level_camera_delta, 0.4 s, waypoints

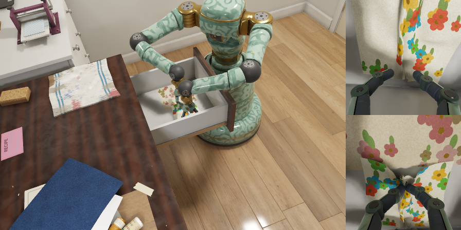R -54 954 880, 6 98 -18, 94 0 34, 0, tips 0 -3 98, 0 7 98. L -21 948 782, 4 99 -12, 94 0 33, 21, tips 0 16 96, 0 -16 97. Camera 1528, -8 76 65, 99 10 0

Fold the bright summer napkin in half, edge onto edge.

R500500500t500509496i500487495 L500519500500500500501t500500500i500499500
